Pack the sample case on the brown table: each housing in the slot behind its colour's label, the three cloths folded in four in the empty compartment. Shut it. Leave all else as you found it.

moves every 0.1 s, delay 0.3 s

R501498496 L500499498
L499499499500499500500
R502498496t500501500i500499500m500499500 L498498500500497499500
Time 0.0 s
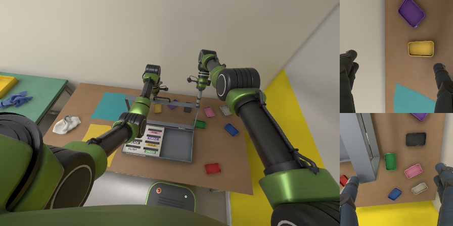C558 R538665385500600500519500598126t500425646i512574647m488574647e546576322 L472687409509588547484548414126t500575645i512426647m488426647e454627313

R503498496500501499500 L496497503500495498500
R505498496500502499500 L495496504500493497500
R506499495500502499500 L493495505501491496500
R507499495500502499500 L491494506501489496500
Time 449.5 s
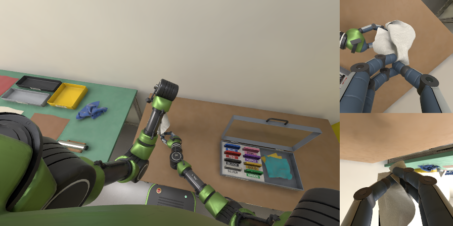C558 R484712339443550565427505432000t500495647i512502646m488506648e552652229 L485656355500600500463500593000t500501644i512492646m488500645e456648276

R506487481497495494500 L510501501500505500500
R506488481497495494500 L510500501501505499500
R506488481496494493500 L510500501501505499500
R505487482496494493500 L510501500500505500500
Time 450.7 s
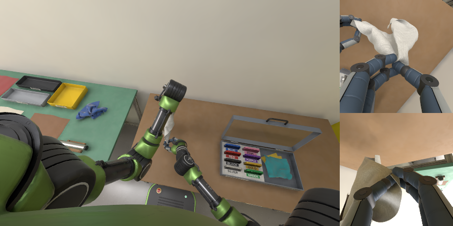C558 R491699319446572544444509417000t500495647i512502646m488506648e565649214 L496658357500600500482500598000t500501644i512492646m488500645e459647278

R506483486496495494500 L510501500501505500500
R506482487496495494500 L510501500500505500500
R506482487496494494500 L510501500500505500500
R506481488496494493500 L510501501500505500500
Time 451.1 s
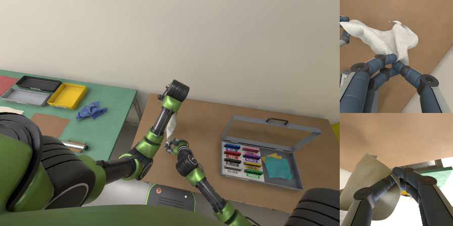C558 R493694315449578537450509414000t500495647i512502646m488506648e566648212 L499658358500600501487499599000t500501644i512492646m488500645e460646278

R506481488496494493500 L510501500500505499500
R506480489496495494500 L510501500500505499500
R506480490496495494500 L509501500500505500500
R506480490496495494500 L510501500500505500500
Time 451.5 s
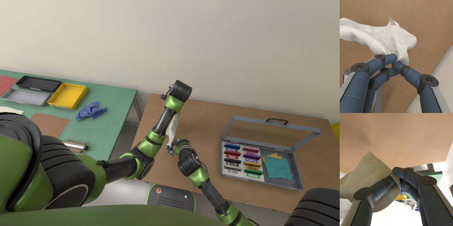C558 R495688310453583530457508410000t500495647i512502646m488506648e567648210 L503659358499600500493499600000t500501644i512492646m488500645e461646279

R506479491496494493500 L510501501500505500500
R507479491496494493500 L510501501500505500500
R507479492496494494500 L509501500500505500500
R507479492496495494500 L509501500501505500500
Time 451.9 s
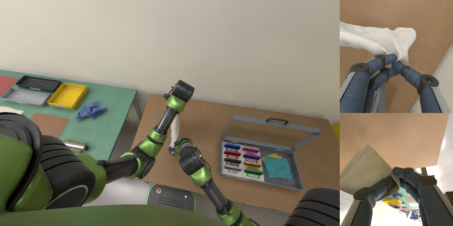C558 R498681307458588523463507407000t500495647i512502646m488506648e567648210 L507659358500600500500500600000t500501644i512492646m488500645e462645279

R507478493496495493500 L510501500501505500500
R506477494496494493500 L510501500500505500500
R507477495496494493500t500531479 L510501500500505500500
R507478496496495494500 L509501501500505500500
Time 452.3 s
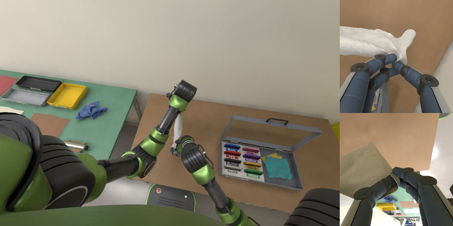C558 R501672304465592515471504404000t500495646i512502646m488506648e564649212 L511660359500600501506499600000t500501644i512492646m488500645e464645280

R506480497496495495500i500479488 L508500501500505499500
R505483498496496495500 L507500500500504499500
R504486498497497496500 L505500499500503500500
R502490499 L503500499
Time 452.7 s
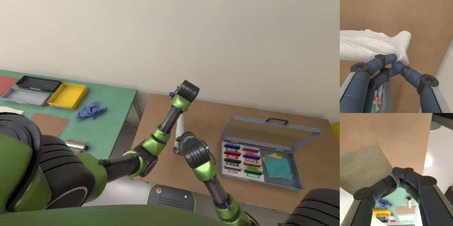C558 R504665302471595509478502403000t500495646i512501646m488506648e560650217 L515661360500600500513500599000t500501644i512492646m488500645e465644281

hold
R500497499500499499500
hold
hold
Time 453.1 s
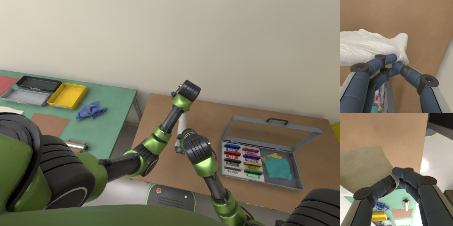C558 R505661302474596505480500402000t500495646i512501646m488506648e558651220 L516661360500600500515500599000t500501644i512492646m488500645e466644281

R499500499500500500500
hold
hold
R499500499
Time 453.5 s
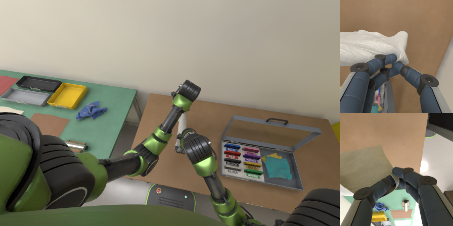C558 R505661302475597505481500402000t500495646i512501646m488506648e558651220 L516661360500600500515500599000t500501644i512492646m488500645e466644281

R498500499
hold
hold
hold
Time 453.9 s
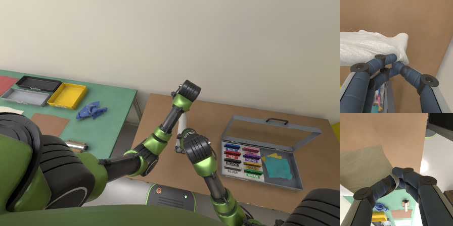C558 R505661302474597505481500402000t500495646i512501646m488506648e558651220 L516661360500600500515500599000t500501644i512492646m488500645e466644281

hold
hold
hold
hold
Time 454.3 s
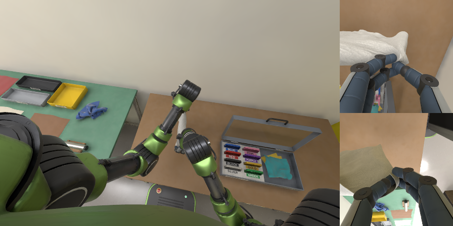C558 R505661302474597505481500402000t500495646i512501646m488506648e558651221 L516661360500600500515500599000t500501644i512492646m488500645e466644281

hold
hold
hold
hold
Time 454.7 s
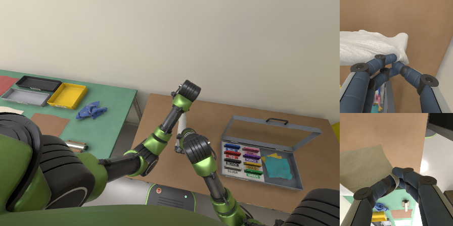C558 R505661302474597505481500402000t500495646i512501646m488506648e558651221 L516661360500600500515500599000t500501644i512492646m488500645e466644281

hold
hold
hold
hold
hold
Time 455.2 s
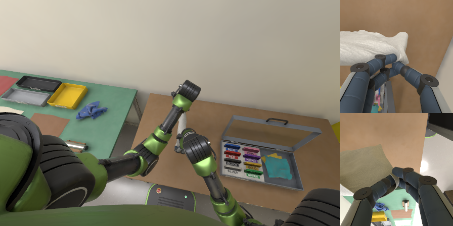C558 R505661302474597505481500402000t500495646i512501646m488506648e558651221 L516661360500600500515500599000t500501644i512492646m488500645e466644281

R500500498 L496501500
R502500498500500499500 L492503500
R503500497500500498500 L485505501
R505501497 L481506500
R505501497499500498500 L476507500
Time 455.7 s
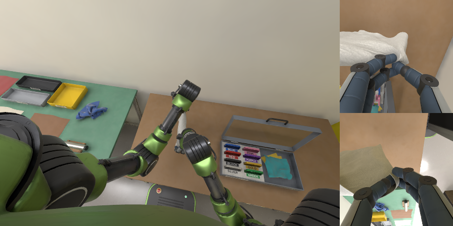C558 R505661302475597505481500402000t500495646i512501646m488506648e558651220 L515661360500600500515500599000t500501644i512492646m488500645e465644281

R506501497499500497500 L474508498
R507501497499500497500 L472509497
R507501496500500497500 L472509495
R507502496500500497500 L472509493
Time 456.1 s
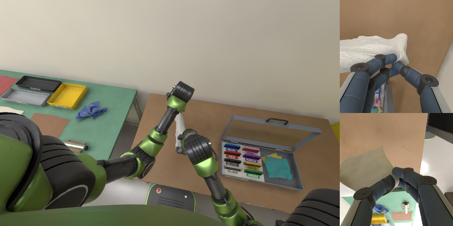C558 R507662301477597504481500402000t500495646i512501646m488506648e558651220 L508664360500600500515500599000t500501644i512492646m488500645e461646279

R507502496500500497500 L473509491500499500500
R508502496499500497500 L473509489
R508501497499500497500 L474509487
R507501497499500497500 L474509485
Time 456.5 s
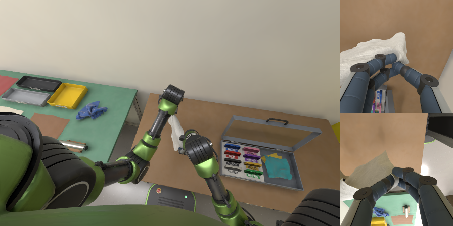C558 R510662300481598504481500402000t500495646i512501646m488506648e559651219 L498667358500600500515500599000t500501644i512492646m488500645e455648273

R507501497500500497500 L475509484
R507501497500500497500 L475509482
R508501497500500497500 L476509480
R508501496499500497500 L477509478
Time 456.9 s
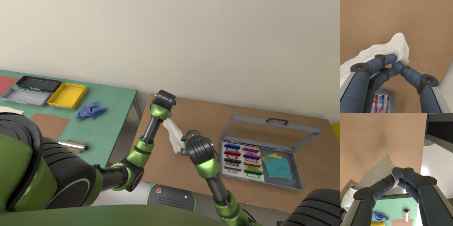C558 R513663300484599503481500402000t500495646i512501646m488506648e559651218 L489671354500600500514500599000t500501644i512492646m488500645e450650266

R508501496499500497500 L478509476
R507502496499500497500 L479509475
R507502497500500497500 L481509474500499500500
R507502497500500497500 L482509472
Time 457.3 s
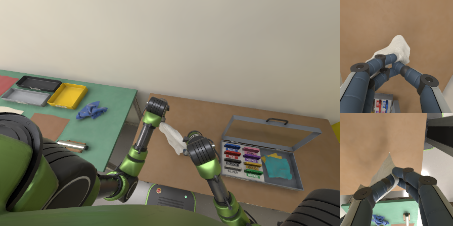C558 R516663299487599502480500402000t500495646i512501646m488506648e560650217 L482674347500600500514500599000t500501644i512492646m488500645e446651259

R508501497500500497500 L483509471
R508501496499500497500 L484509470
R508501496499500497500 L486509469
R507501496499500497500 L488509467
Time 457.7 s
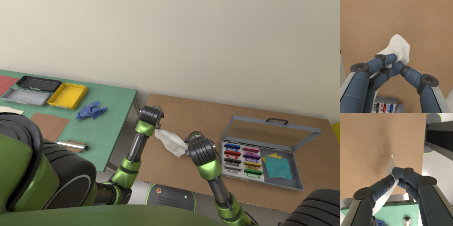C558 R518664298491600502480500402000t500495646i512501646m488506648e560650216 L475677338500600500513500599000t500501644i512492646m488500645e441652248

R507501497500500497500 L489509466
R508501497500500497500 L491509465
R508501497500500497500 L492510465
R508501497499500497500 L494510464500499500500
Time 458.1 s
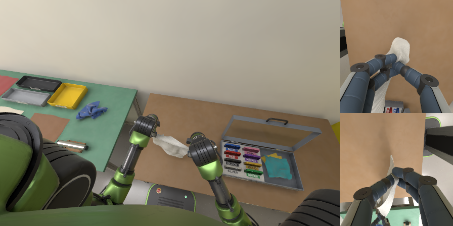C558 R521665298494600501480500402000t500495646i512501646m488506648e560650215 L470680328500600500513499599000t500501644i512492646m488500645e435650236

R508501497499500497500 L496509465
R507501497500500497500 L498508469
R505501497 L498506476
R503500498500500499500 L499503486
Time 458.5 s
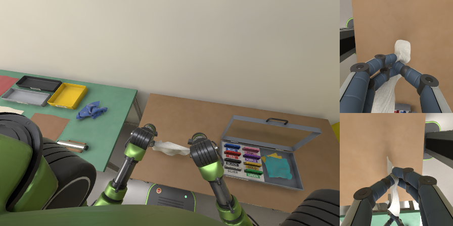C558 R524665297498600500481500402000t500495646i512501646m488506648e561650214 L468684315500600501513499599000t500501644i512492646m488500645e428646224

L500502493
L500501498
hold
R500500500
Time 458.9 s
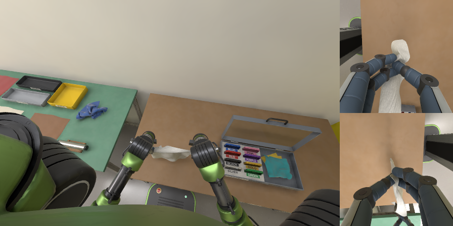C558 R526666296500600500480500402000t500495646i512501646m488506648e562649213 L467686308500600501512499599000t500501644i512492646m488500645e421642217

hold
R500501501 L500501501
R501502503 L501503504
R502504507500500501500 L501505507
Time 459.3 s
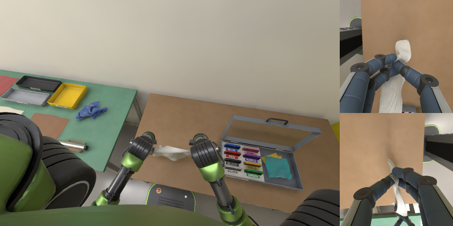C558 R526666296500600500480500402000t500495646i512501646m488506648e561649213 L467686307500600500512499599000t500501644i512492646m488500645e421642216

R503506509 L502506510
R503508512500500502500 L502508512
R504509514501500502500 L502509513
R504509515 L502510514
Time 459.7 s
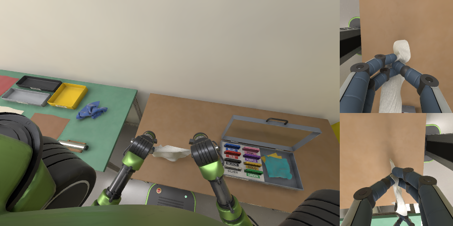C558 R526667298499600500481500402000t500495646i512501646m488506648e561650214 L468687309500600500512500599000t500501644i512492646m488500645e422643218

R504509516501500502500 L502510514
R504510516 L503510514
R504510517501500502500 L503510514
R504510517501501502500 L503511514
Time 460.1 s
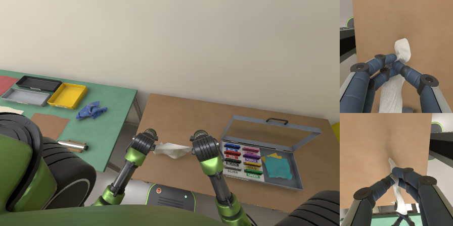C558 R527670303497600500481500402000t500495646i512501646m488506648e559650214 L468690314500600500512500599000t500501644i512492646m488500645e425645220

R504510518 L502511515
R504511518501500502500 L502511515
R504511518501500502500 L503511515
R504511518501500502500 L503511515
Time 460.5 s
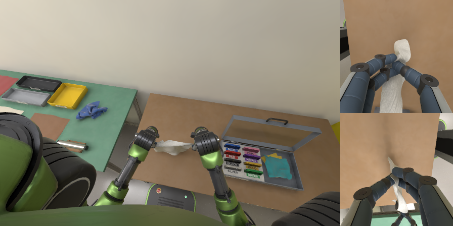C558 R528674309495600501480500402000t500495646i512501646m488506648e557651217 L470694319500600500512500599000t500501644i512492646m488500645e428647224

R504511519 L503511515
R504511519501500502500 L502511515
R505512519 L502512515
R505512520501501502500 L503512516
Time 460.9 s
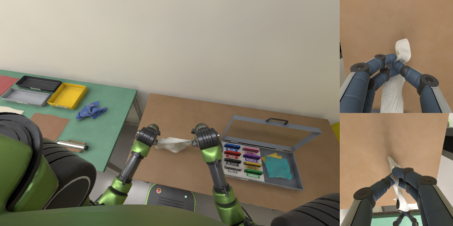C558 R529678316493600501480500402000t500495646i512501646m488506648e554651220 L471698325500600500512500599000t500501644i512492646m488500645e431648229

R505513520501501502500 L503512516
R505513520 L503512516
R505513521501500502500 L503512516
R505513522501500502500 L503512516
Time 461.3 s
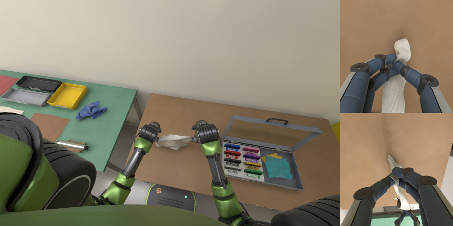C558 R531683323491600502479500402000t500495646i512501646m488506648e553652224 L472702330500600500512500599000t500501644i512492646m488500645e434650233

R505513523501500502500 L503513516
R505514522501500502500 L503513516
R505515523501500502500 L503513516
R506516523501501502500 L503513516
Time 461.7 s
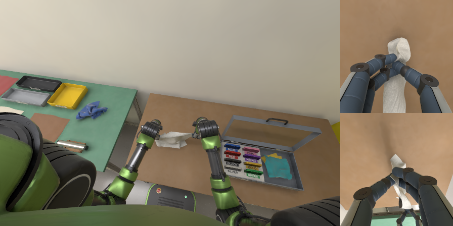C558 R532688331488599502479500402000t500495646i512501646m488506648e551652229 L473707336500600500512500599000t500501644i512492646m488500645e437651239

R506516524501501502500 L502513516
R506517524 L502513516
R505517524501500502500 L502514515
R505519524501500502500 L503514515
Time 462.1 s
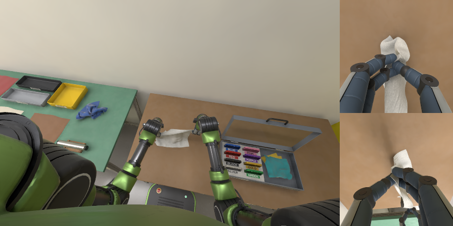C558 R534693339486599503479500402000t500495646i512501646m488506648e550652235 L474712342500600500512500599000t500501644i512492646m488500645e439651244

R505520524501500502500 L503515515
R506521524501501502500 L503516516
R506522524501501502500 L503517516
R506523524501500502500 L503517516
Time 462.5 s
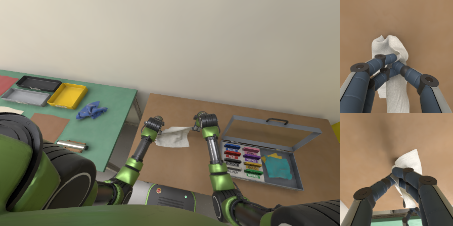C558 R535700348484599503479500402000t500495646i512501646m488506648e549651242 L475717348500600500512500599000t500501644i512492646m488500645e441652249

R506524524501500502500 L503517516
R506524523 L502517516
R505523523501501502500 L502516515
R505522522 L502514514
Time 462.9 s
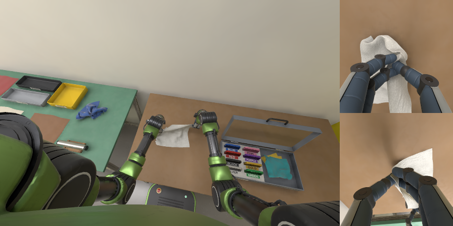C558 R537708356481598504479499402000t500495646i512501646m488506648e549650250 L476723354500600500512500599000t500501644i512492646m488500645e444652256

R505522521501500502500 L502513513
R505521518501500502500 L502510512
R504520517 L502508510
R504518515501501502500 L502506509
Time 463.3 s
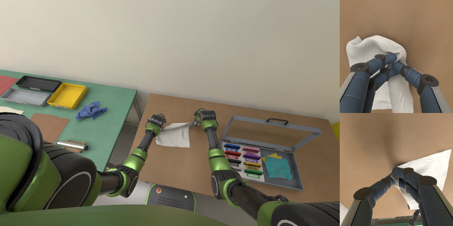C558 R538717364479598504478499402000t500495646i512501646m488506648e549648259 L477728360500600500512500599000t500501644i512492646m488500645e446651262

R503517513 L501505507
R503514510501501502500 L501503506
R503512508 L501502504
R502509506501500501500 L500501502
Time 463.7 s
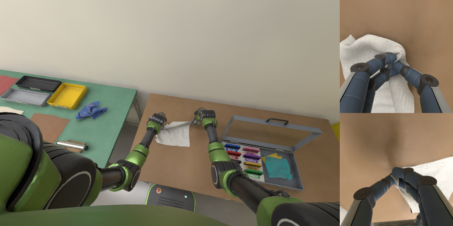C558 R540725371476597505478499403000t500495646i512502646m488506648e550644269 L478732364500600500512500599000t500501644i512492646m488500645e448650268

R501507503501500501500 L500500501
hold
hold
hold
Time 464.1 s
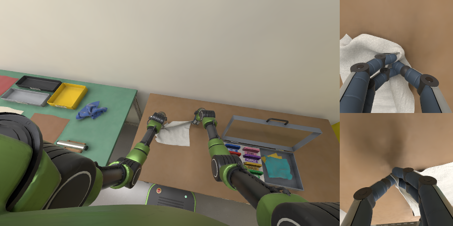C558 R540729374475597505478499403000t500495646i512502646m488506648e550642273 L478732365500600500512500599000t500501644i512492646m488500645e449650270

L500500499t500476484
Lt500483489i500516492m500511493
Lt500502497i500501497m500495499
Lt500518501i500489500m500481501
Lt500521502i500486501m500480502
R500499499 Lt500521503i500486502m500482503
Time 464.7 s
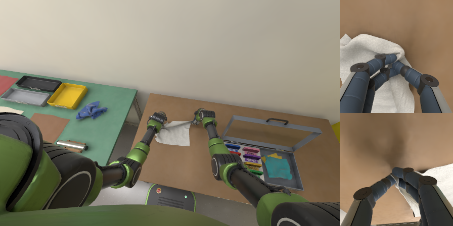C558 R540730374475597506477500403000t500495646i512502646m488506648e550641274 L478733366500600500512500599000t500501644i512492646m488500645e449650270

Lt500509501i500493501m500491501
hold
L500498499t500501500i500498500m500497500
L500495499
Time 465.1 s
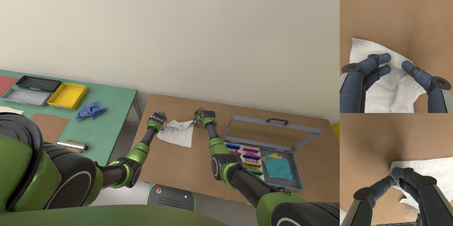C558 R540730374475597506477500403000t500495646i512502646m488506648e550641274 L478733366500600500512500599023t500521645i512480646m488482646e449650270

R500499499 L500489499
L500482499499500499500
L500475499499499499500
L505475495
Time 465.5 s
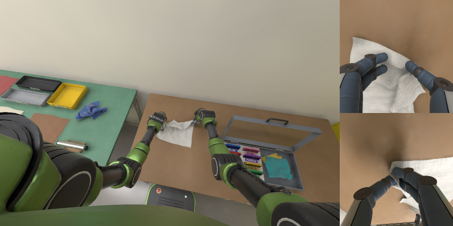C558 R540730374475597506477500403000t500495646i512502646m488506648e550641274 L478732366500600500512500599030t500524645i512477647m488477646e449650270

L511479491499499499500
L518486486499499499500
L522490484
L524493483500499499500
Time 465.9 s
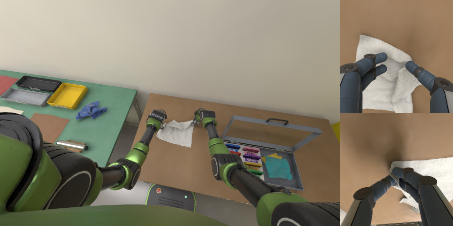C558 R540730374475597506477500403000t500495646i512502646m488506648e551641274 L479724365501600499511500599031t500525645i512476647m488476647e448650267

L524495483
L524496482500499499500
L525497482499499499500
L525498483
